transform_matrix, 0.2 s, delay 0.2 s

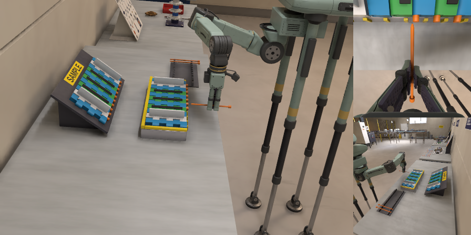R 513 399 71, 0 -1 -100, -2 -100 1, 4. Base. Camera 717 1834 769, -4 -88 -47, -100 1 7
matrix: 1.000 -0.019 -0.004 0.513 -0.019 -1.000 -0.010 0.399 -0.004 0.010 -1.000 0.071; gripper: 0.004
base: 0.000 0.000 0.000

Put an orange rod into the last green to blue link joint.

matrix: 1.000 -0.019 0.001 0.515 -0.019 -1.000 0.000 0.429 0.001 0.000 -1.000 0.050; gripper: 0.000
